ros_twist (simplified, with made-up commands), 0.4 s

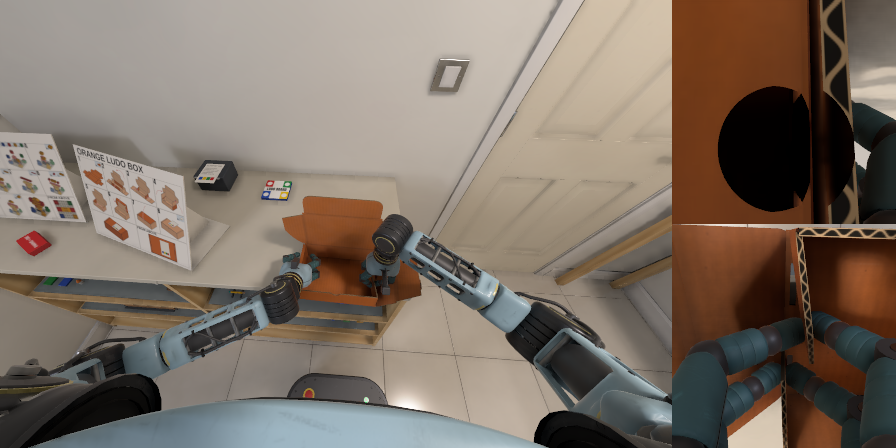R 411 -94 838, 0 1 -100, 0 100 1, 0, tips 18 7 122, 19 20 130, -19 7 125, -19 -7 126. L 451 124 839, 77 -4 -63, 5 100 0, 30, tips 19 23 131, 19 -23 131, -19 -23 131, -19 23 131. Base. Head 4 52. Camera 125 5 1446, 62 4 -78, 7 -100 0

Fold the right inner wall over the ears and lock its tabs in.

right_twist: {linear: {x: 0.001, y: 0.001, z: -0.001}, angular: {x: 0.00, y: 0.00, z: 0.00}}
right_gripper: {position: 0.000}
right_thumb: {thumb_x: 0.000, thumb_y: 0.000, thumb_z: 0.000}
right_index: {index_x: 0.000, index_y: 0.000, index_z: 0.000}
right_middle: {middle_x: 0.000, middle_y: 0.000, middle_z: 0.000}
right_ring: {ring_x: 0.000, ring_y: 0.000, ring_z: 0.000}
left_twist: {linear: {x: -0.029, y: -0.003, z: 0.112}, angular: {x: 0.02, y: 0.62, z: 0.00}}
left_gripper: {position: 0.030}
left_thumb: {thumb_x: 0.000, thumb_y: 0.000, thumb_z: 0.000}
left_index: {index_x: 0.000, index_y: 0.000, index_z: 0.000}
left_middle: {middle_x: 0.000, middle_y: 0.000, middle_z: 0.000}
left_ring: {ring_x: 0.000, ring_y: 0.000, ring_z: 0.000}
cmd_vel: {linear: {x: 0.001, y: 0.000}, angular: {z: 0.000}}
head: {pan: 0.00, tilt: 0.00}
